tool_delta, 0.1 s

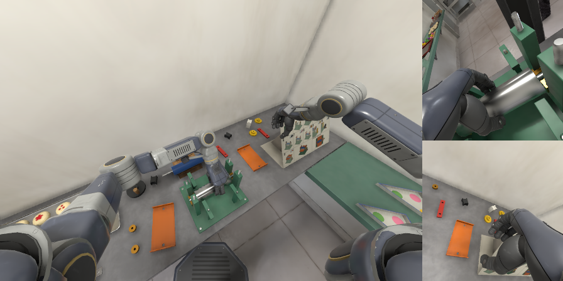R 267 388 399, 0 100 0, -17 0 98, 41, tips 15 19 124, 21 74 125, 4 75 125, -12 75 122, -27 77 109. L 14 614 268, -3 100 -2, -51 0 86, 44, tips 15 -15 125, 24 -74 126, 6 -74 126, -10 -43 56, -22 -42 51. Base. Head 0 48. Camera 1529, 0 75 67, 100 0 0

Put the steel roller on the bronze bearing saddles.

R500500500500500500501t501499500i500501500m500501500r500500500l500500500 L500500500500500500503t500502500i500497500m500497500r500500499l501501501
